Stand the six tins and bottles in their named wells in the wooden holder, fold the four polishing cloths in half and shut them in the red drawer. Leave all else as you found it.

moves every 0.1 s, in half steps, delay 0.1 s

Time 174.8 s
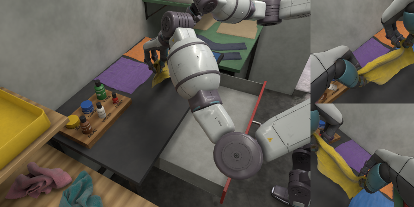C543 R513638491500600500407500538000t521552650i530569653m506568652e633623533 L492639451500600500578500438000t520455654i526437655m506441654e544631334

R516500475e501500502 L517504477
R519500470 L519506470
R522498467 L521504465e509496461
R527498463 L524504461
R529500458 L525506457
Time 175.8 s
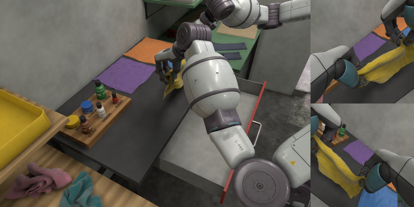C543 R526638472499600500407499538000t521552650i530569653m506568652e633627530 L504641431500600500578500438000t520455654i526437655m506441654e552630310

R533500450 L533508450
R531504451 L528510449
R528510449 L527514450
R526514448 L524516449
R522518449 L523520447e529472434
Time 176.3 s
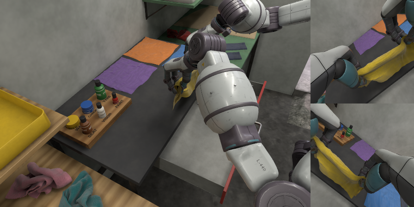C543 R533639460500600500407500538000t521552650i530569653m506568652e631630527 L511643420500600500578500438000t520455654i526437655m506441654e558628298

R521522448 L521522448
R521522448 L521522448
R520520448e487514477 L520522448
R520522448 L519522446
R520522448 L520522448500498500500
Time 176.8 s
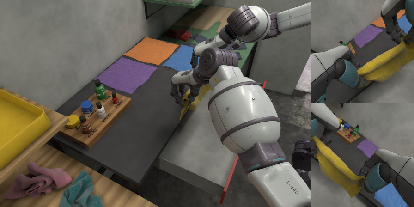C543 R539645445500600500407500538000t521552650i530569653m506568652e628635520 L517649405500600500578500438000t520455654i526437655m506441654e568618277

R522524449 L522524449
R526524454 L524526453
R529528458 L527530456
R531534463 L531532461
R533538469e510520488 L533536467
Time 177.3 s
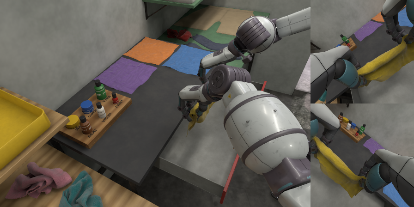C543 R546652433500600500407500538000t521552650i530569653m506568652e628642513 L524656392500600500579500439000t520455654i526437655m506441654e576604264

R534538471e512518491 L536538470
R535536473 L534538471
R536538470 L536538470
R536538470 L536540470
R536536470 L534538471
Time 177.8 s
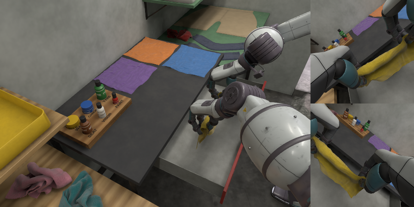C543 R555662426500600500407500538000t521552650i530569653m506568652e632648510 L533666385500600500579500439000t520455654i526437655m506441654e580588257

R535538473 L533538473
R532536476e514518491 L532536476
R530538478 L530536478
R526534482 L527534480
R522532486 L524534483
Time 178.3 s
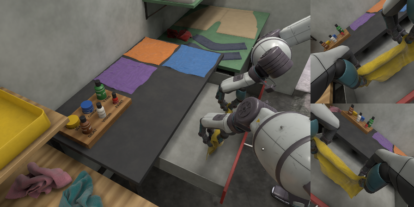C543 R563671419500600500407500538000t521552650i530569653m506568652e636653507 L541675378499600500579501439000t520455654i526437655m506441654e578575256

R519528487 L521530486
R517524489 L517526489
R514520493 L514520493
R512516493 L511516494
R509514495 L509512495
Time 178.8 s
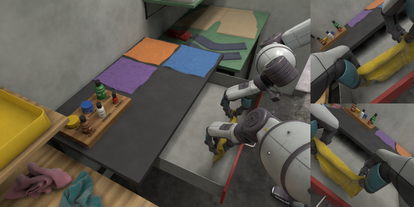C543 R568678416500600500407500538000t521552650i530569653m506568652e640656506 L546682375500600500579500439000t520455654i526437655m506441654e578575256

R505510496 L507510495
R504508499e501498504 L506508498
R504506499 L504506499
L501504497
hold
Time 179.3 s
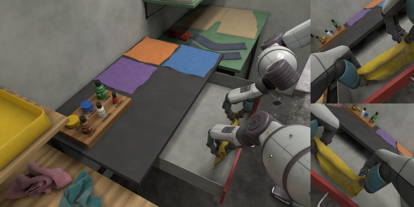C543 R569680416500600500407500538000t521552650i530569653m506568652e640657506 L547684375500600500579500439000t520455654i526437655m506441654e579576256

L500500500
hold
hold
hold
hold
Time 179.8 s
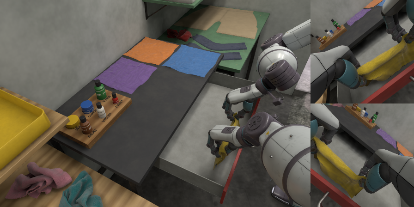C543 R569680416500600500407500538000t521552650i530569653m506568652e640657506 L547684374500600500579500439000t520455654i526437655m506441654e579576256

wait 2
L500502500
R497502499 L498504501497502499500
R496504499 L496504501
R494504502 L493502505
R491502505 L493502505
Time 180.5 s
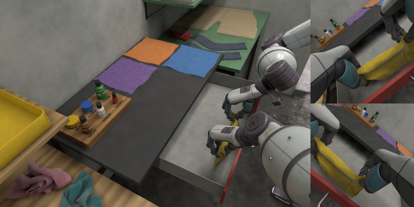C543 R569680415500600500407500538000t521552650i530569653m506568652e640657506 L547685375500600499578499438000t520455654i526437655m506441654e580579255

R489502506 L491502505
R489502506 L491502503
R489502506 L491502505
R489502506 L491502505
R489502506 L491502505
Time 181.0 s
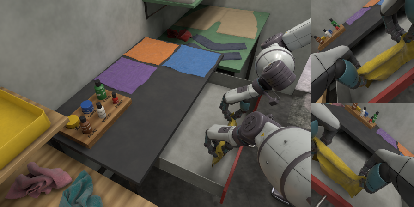C543 R566681417500600500407500538000t521552650i530569653m506568652e640656507 L545686376500600499578499438000t520455654i526437655m506441654e582584255

R490504508 L491502505
R490504508 L493502505
R491504505 L493504505
R491502505 L491504503
R491504505 L491504503
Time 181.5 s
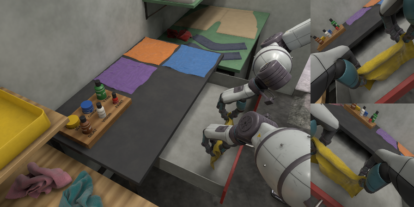C543 R564682419500600500407500538000t521552650i530569653m506568652e640656508 L543686377500600499578499438000t520455654i526437655m506441654e583589255

R489504506 L491502505
R491506505e496494508 L493504505
R491504505 L493504505
R491504505 L491504505
R489504506 L491502505
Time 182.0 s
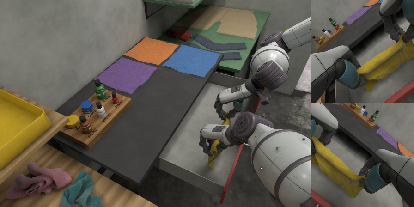C543 R561683420500600500407500538000t521552650i530569653m506568652e640655509 L541687378500600499578499438000t520455654i526437655m506441654e584594256

R489504506 L491502505
R491504505 L493504505
R491506505 L493504505
R491506505 L493504505
R489506506 L491504505
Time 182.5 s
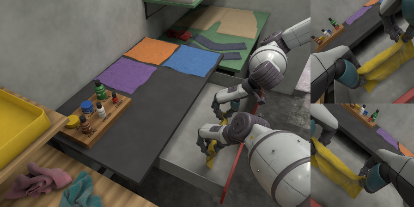C543 R559684421500600500407500538000t521552650i530569653m506568652e640654509 L539688379500600499578499438000t520455654i526437655m506441654e584597256

R489504506 L491506505
R491506505 L492504503
R491506505 L492504503
R491506505 L493506505
R491506505 L493506505
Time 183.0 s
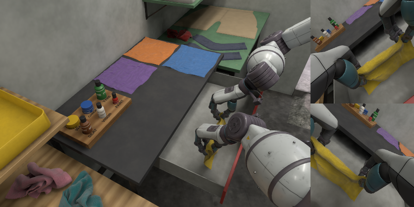C543 R556686423500600500407500538000t521552650i530569653m506568652e640654509 L537689381500600499578499438000t520455654i526437655m506441654e585602257

R491506505 L493506505
R491506505 L491504505
R491506505 L493504505
R491508505 L493504505
R491508505 L493506505
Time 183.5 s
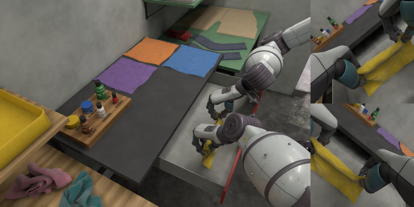C543 R554687424500600500407500538000t521552650i530569653m506568652e640654510 L535691382500600499578499438000t520455654i526437655m506441654e585605258

R492508503 L493506505
R492506503e498494505 L492506503
R492508503 L492506503
R491508505 L493506505
R493510505 L495508504
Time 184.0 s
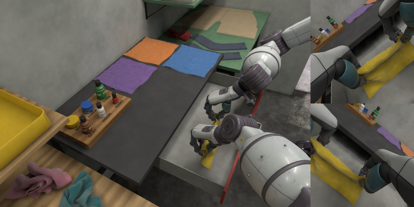C543 R552689425500600500407500538000t521552650i530569653m506568652e640654510 L533692383500600499578499438000t520455654i526437655m506441654e585608260

R491508505 L494506502
R493508505 L494506502
R493508505 L493506505
R493508505 L493508505
R493508505 L493506505
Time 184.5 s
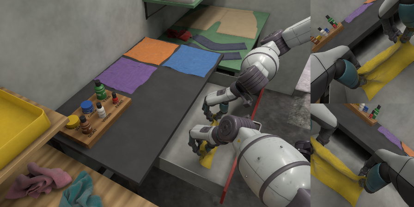C543 R550692426500600500407500538000t521552650i530569653m506568652e640654510 L532694384500600499578499438000t520455654i526437655m506441654e585612261

R493510505 L494506502
R493510505 L494508502
R495510504 L494508502
R494508502 L495508504
R494510502 L497508503
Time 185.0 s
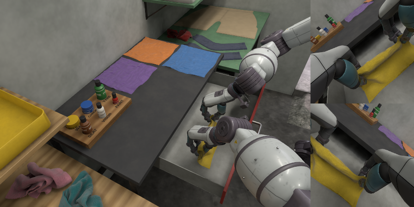C543 R548694427500600500407500538000t521552650i530569653m506568652e641654510 L530696385500600499578499438000t520455654i526437655m506441654e585614262

R495510504 L497508503
R495510504 L494506502
R495510504 L494506502
R494510502 L494508502
R494512502 L494510502
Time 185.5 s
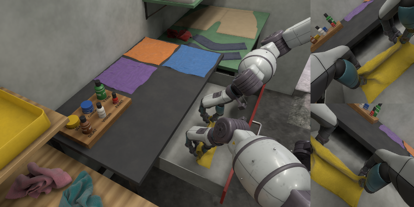C543 R547696428500600500407500538000t521552650i530569653m506568652e641654510 L529698385500600499578499438000t520455654i526437655m506441654e585616263

R494510502e499496503 L494508502
R497512503e499496504 L497508503
R497510503 L497508503
R496514501 L499510503
R496510501 L496508501
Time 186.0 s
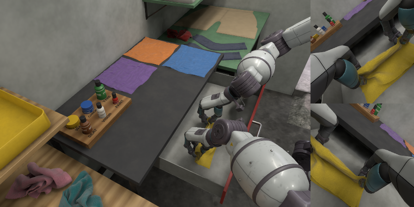C543 R546699429500600500407500538000t521552650i530569653m506568652e641654510 L528700386500600499578499438000t520455654i526437655m506441654e586619264

R496512501 L496510501
R499510503 L496508501
R498508501 L498506501
R498506501 L500504500
R500504500 L500504500
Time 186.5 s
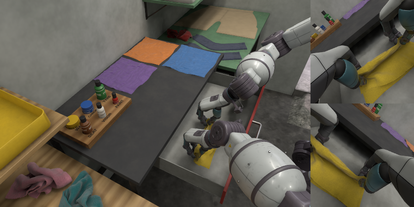C543 R545702429500600500407500538000t521552650i530569653m506568652e641655510 L527702386500600499578499438000t520455654i526437655m506441654e586620265

R500502500
hold
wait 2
Rt502509497i499493497m501500500 Lt504479492i503513495m500500497
Rt501493501i499505500m500509502 Lt502498497i504495500m500486500
Rt500480503i500515501m500515502 Lt501515499i503480501m500477502
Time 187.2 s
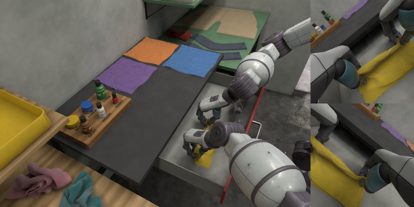C543 R545702429500600500407500538000t521552650i530570653m506569652e642655510 L527702386500600499578499438000t520455654i527437655m506440654e586621265

Rt500477503i500516502m500516502 Lt501518500i501476501m500475502
Rt500484502 Li501482500m500484500
Rt500494500i500504500m500504500 Lt500507500i500491499
L498500501i500497499
hold
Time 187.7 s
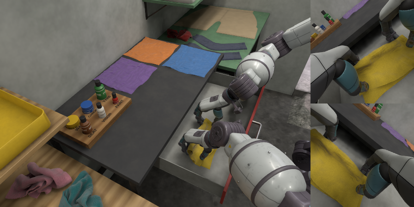C543 R545702429500600500407500538036t521530653i530586655m506586655e642655510 L527703386500600499578499438039t521472653i530413655m506413654e586621265

hold
hold
R498500501 L499500503
L497500503
R496500501 L495498504
R497500503 L492498503
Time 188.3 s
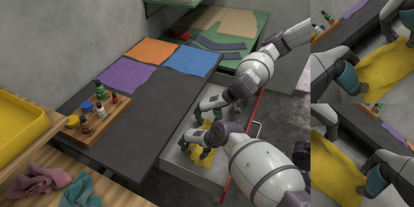C543 R544702429500600500407500538036t521530653i530586654m506586654e641655510 L526702387500600499578499438040t521473653i530412655m506412654e586621265

R497498503 L492498503
L495500504
R496498501 L495500504
R496500501 L492500503
R496500501 L492498503
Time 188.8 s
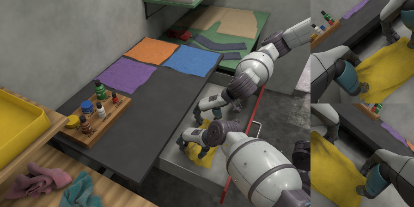C543 R544702430500600500407500538036t521530653i530586654m506586654e641655510 L525702388500600499578499438040t521473653i530412655m506412654e585622266

R498500501 L494498502
R498498501 L497500503
L496500501
hold
hold
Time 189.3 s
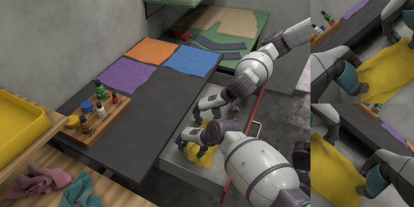C543 R543702430500600500407500538036t521530653i530586654m506586654e641655510 L524702388500600499578499438040t521473653i530412655m506412654e585623267

hold
L500500500503500501500
L502500499504500505500
L502502499507500508500
R500500500 L504502499510500509500
L503502497510500511500
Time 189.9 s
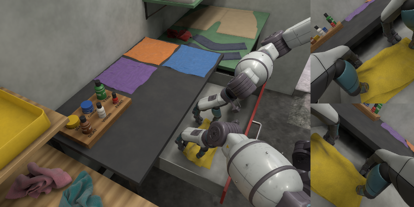C543 R543702430500600500407500538036t521530653i530586654m506586654e641655510 L524702388496600504578506438040t521473653i530412655m506412654e587623265

L503502497508498510500
L503504497506498506500
L500502500503500503500
hold
hold
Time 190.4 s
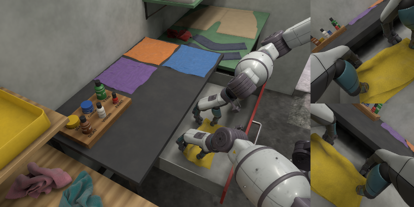C543 R543702430500600500407500538036t521530653i530586654m506586654e641655510 L524703388491599508578512439040t521473653i530412655m506412654e591623263

L500502500
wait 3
Lt500502500i500498500m500497500
L500502500t500506500i500494500m500494500
Lt500509500i500491500m500491500
L502502499t500511500i500490500m500490500
